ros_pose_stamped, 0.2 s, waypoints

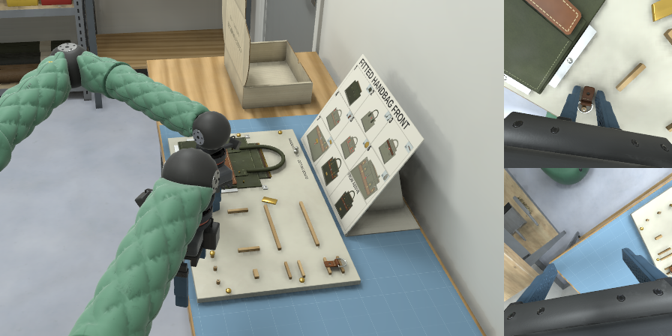R 637 74 248, 0 0 -100, 0 100 0, 110. L 563 544 28, 0 0 -100, 74 -67 0, 26. Base. Camera 865 -775 1101, -13 80 -58, 98 18 4
right_pose: {position: {x: 0.6372, y: 0.0744, z: 0.2475}, orientation: {x: 0.000, y: -1.000, z: 0.001, w: 0.001}}
right_gripper: {position: 0.1100}
left_pose: {position: {x: 0.5629, y: 0.5444, z: 0.0282}, orientation: {x: 0.915, y: 0.404, z: 0.002, w: 0.001}}
left_gripper: {position: 0.0261}
base: {forward: 0.0000, left: 0.0000, turn_left: 0.000}

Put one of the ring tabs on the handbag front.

right_pose: {position: {x: 0.6373, y: 0.0744, z: 0.2475}, orientation: {x: 0.000, y: -1.000, z: 0.002, w: 0.001}}
left_pose: {position: {x: 0.5626, y: 0.5442, z: 0.0282}, orientation: {x: 0.915, y: 0.404, z: 0.003, w: 0.001}}
left_gripper: {position: 0.0002}
